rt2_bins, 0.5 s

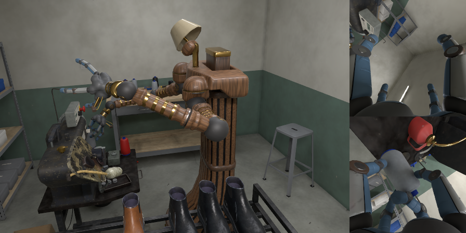R 847 -329 938, 63 40 -67, 56 37 74, 39, tips 0 -85 179, 38 -2 182, 0 -26 113, -39 -1 182. L 662 439 1524, 75 -66 0, 66 75 -4, 195, tips 0 110 179, 110 0 179, 0 -110 179, -110 0 179. Base. Camera 377 1746 1823, -10 -93 -36, -99 12 -4

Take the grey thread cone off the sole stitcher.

0 89 118 81 128 128 128 204 128 128 128 128 128 128 128 128 128 128 128 128 128 128 128 128 128 128 0 128 128 128 128 128 128 128 128 128 128 128 128 128 128 128
